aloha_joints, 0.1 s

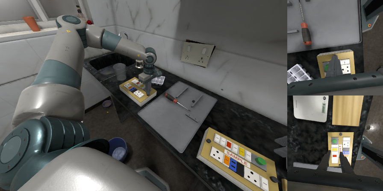R joints 133 57 -124 126 -68 77 -16, 466 -289 1035, 1 6 -100, -97 23 0, 37. L joints 116 49 -125 113 -80 70 135, 556 292 921, 0 0 -100, -98 22 0, 0. Torso joints 660. Base. Camera 123 44 1388, 59 39 -71, 55 -84 0
[2.020, 0.847, -2.179, 1.970, -1.396, 1.220, 2.357, 0.00, 2.326, 0.991, -2.158, 2.206, -1.194, 1.343, -0.280, 0.29, 0.660, 0.000, 0.000, 0.000]

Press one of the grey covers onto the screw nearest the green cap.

[2.019, 0.847, -2.179, 1.968, -1.395, 1.220, 2.355, 0.00, 2.326, 0.991, -2.158, 2.206, -1.194, 1.343, -0.280, 0.29, 0.660, 0.000, 0.000, 0.000]
